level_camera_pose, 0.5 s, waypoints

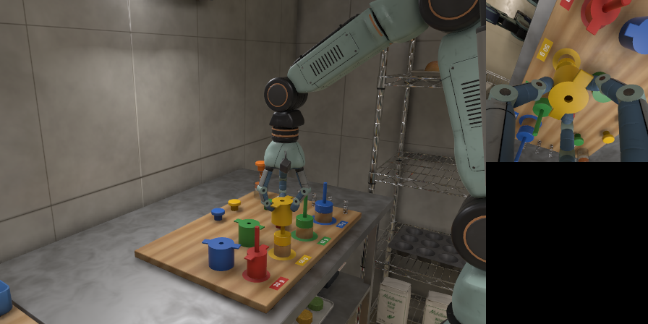R 94 325 832, 0 100 0, -82 0 57, 43, tips 0 -28 146, 26 16 146, -26 15 146. Base. Camera 477, 0 26 97, 100 0 0
R524581458500600500418500557043t500500500i500500500m500500500 B500500500

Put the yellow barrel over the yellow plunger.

R524584458500600500418500557028t500513495i484490493m516490493
